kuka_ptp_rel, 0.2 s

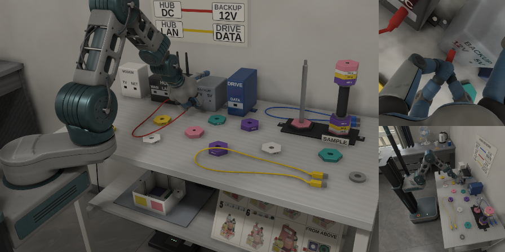R joints 51 -52 29 118 0 -5 96, 667 -125 844, 62 1 -79, -8 -99 -7, 0, tips 0 -4 154, 125 0 136, 0 9 157, 13 0 138. Torso joints 545. Base. Camera -443 -808 1442, 75 48 -47, 51 -86 -7

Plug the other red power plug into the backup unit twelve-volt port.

PTP_REL {A1 -0.38, A2 0.35, A3 0.36, A4 -0.81, A5 0.02, A6 0.46, A7 0.03}
SET_thumb({thumb_x 0.0, thumb_y -0.3, thumb_z 1.6})
SET_middle({middle_x 0.0, middle_y -1.9, middle_z -1.5})
SET_ring({ring_x -2.9, ring_y 0.0, ring_z 1.4})
